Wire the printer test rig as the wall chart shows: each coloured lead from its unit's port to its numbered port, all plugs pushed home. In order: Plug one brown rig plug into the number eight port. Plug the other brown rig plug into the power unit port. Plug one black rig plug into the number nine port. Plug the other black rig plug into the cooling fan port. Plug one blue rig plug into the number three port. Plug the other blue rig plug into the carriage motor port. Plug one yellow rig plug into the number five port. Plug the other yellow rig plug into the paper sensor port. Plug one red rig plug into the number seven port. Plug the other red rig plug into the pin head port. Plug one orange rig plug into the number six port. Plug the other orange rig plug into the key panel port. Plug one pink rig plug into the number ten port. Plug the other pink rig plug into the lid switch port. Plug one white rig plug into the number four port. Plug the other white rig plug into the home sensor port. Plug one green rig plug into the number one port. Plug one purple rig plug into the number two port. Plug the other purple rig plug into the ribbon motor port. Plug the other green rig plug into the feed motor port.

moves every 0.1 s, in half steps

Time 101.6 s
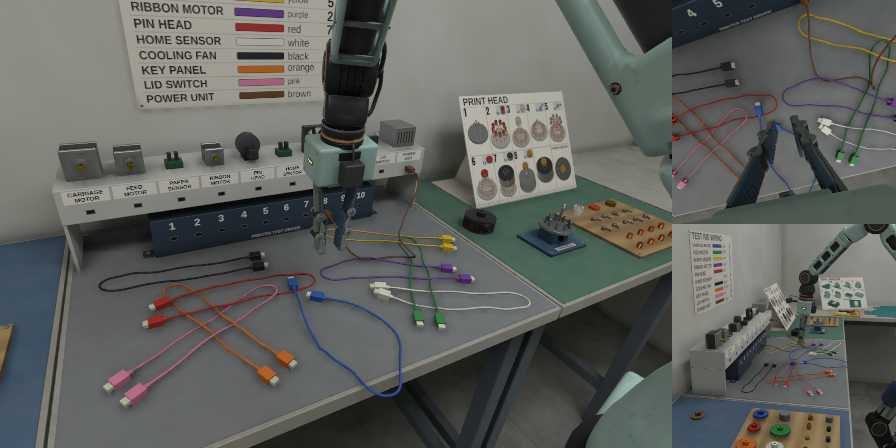C529 R504588396496600509591500540026e517462324

R470472499509544503500
R463482501511556503500
R459490502513560501500
R456496505513562501500
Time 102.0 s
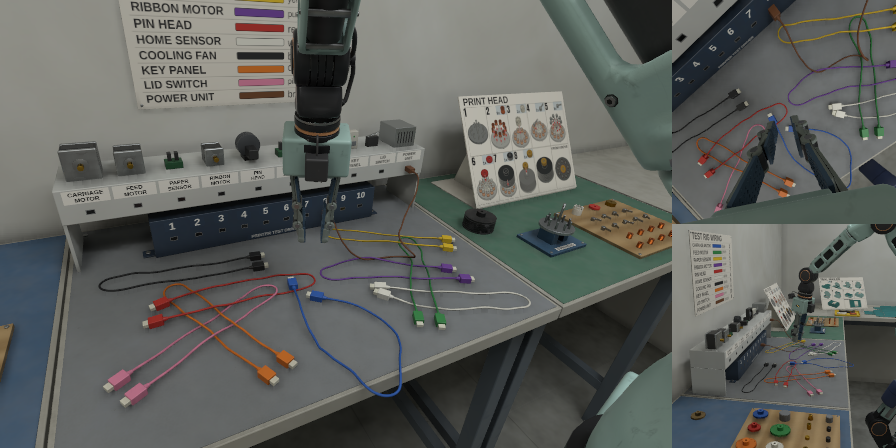C529 R496585397501598519600499499026e509462315

R453500505514564500500
R453506508514564497500e417558454
R451508511513564495500e414574459
R449512515513564495500
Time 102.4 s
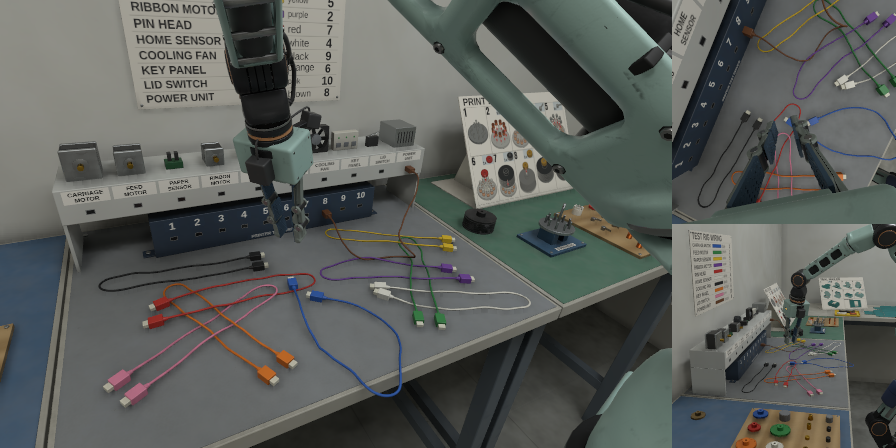C529 R485586399514596525588499452026e492474306

R449516518513562493500
R448520522511562491500
R444522527510562493500
R451526531507556493500
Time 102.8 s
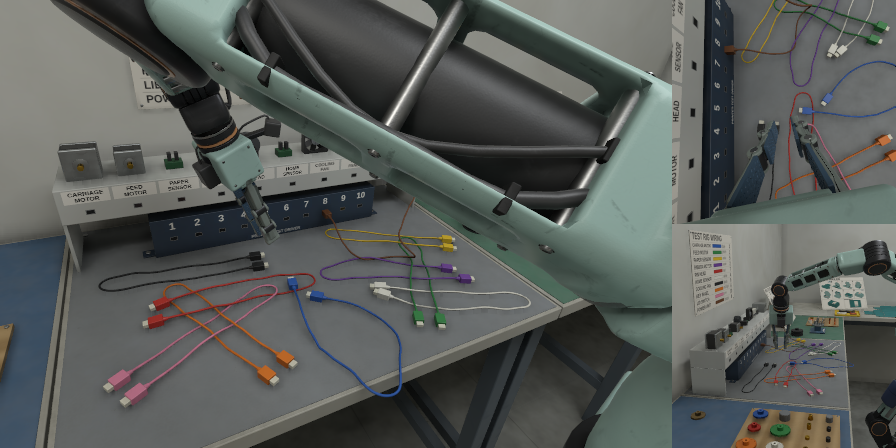C529 R474590404532592521557499418026e480497308

R453526535507550493500
R456528538506536494500
R461526540503522497500
R470522537501512501500
